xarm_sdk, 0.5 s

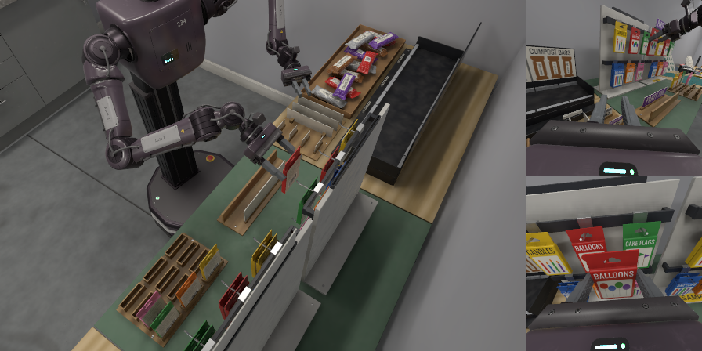R 696 -67 330, 89 16 -42, 18 -98 0, 76. L 434 326 178, 87 -50 -6, -50 -87 0, 26. Base. Camera 1084 -568 1153, -41 42 -81, 72 69 0
right.set_servo_cartesian([696.0, -66.6, 329.7, 179.6, -65.0, 10.9])
right.set_gripper_position(588)
left.set_servo_cartesian([434.0, 326.1, 178.5, -177.2, -86.6, -32.7])
left.set_gripper_position(199)
base.move(0.0, 0.0, 0.0)

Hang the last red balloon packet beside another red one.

right.set_servo_cartesian([713.5, -6.3, 352.9, 180.0, -65.1, 10.6])
right.set_gripper_position(567)
left.set_servo_cartesian([433.9, 325.9, 178.6, -176.2, -86.6, -33.8])
base.move(0.0, 0.1, 0.0)
